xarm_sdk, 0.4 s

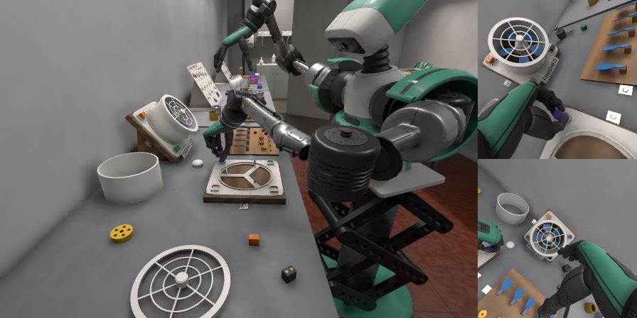R 442 -250 1156, 0 0 -100, 100 0 0, 96, tips 15 -12 123, 21 106 124, 4 106 125, -13 107 122, -28 104 102. L 504 -63 910, 0 -4 -100, -64 77 -3, 10, tips 14 -35 124, 24 -60 125, 6 -60 124, -10 -43 56, -22 -42 51. Camera 523 656 1237, -9 -90 -43, -99 11 -1
right.set_servo_cartesian([441.7, -249.9, 1156.4, -180.0, 0.0, 90.0])
right.set_gripper_position(850)
right.move_thumb(14.9, -12.0, 123.1)
right.move_index(21.1, 105.6, 124.2)
right.move_middle(3.9, 106.3, 125.3)
right.move_ring(-12.6, 106.7, 121.6)
right.move_little(-28.1, 104.3, 102.2)
left.set_servo_cartesian([504.4, -62.9, 910.5, -178.1, -1.7, -140.0])
left.set_gripper_position(85)
left.move_thumb(13.9, -35.1, 124.0)
left.move_index(23.8, -59.8, 125.4)
left.move_middle(5.8, -59.6, 124.5)
left.move_ring(-10.0, -43.3, 56.0)
left.move_little(-22.1, -41.8, 50.6)

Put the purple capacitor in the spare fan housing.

right.set_servo_cartesian([441.5, -249.8, 1156.5, -179.9, 0.0, 90.0])
left.set_servo_cartesian([504.3, -62.7, 898.7, -178.1, -1.7, -140.0])
left.set_gripper_position(0)
left.move_thumb(15.9, -45.6, 121.0)
left.move_index(22.2, -51.7, 122.7)
left.move_middle(5.8, -55.1, 123.0)
left.move_ring(-10.1, -43.5, 56.0)
left.move_little(-21.7, -41.8, 50.5)
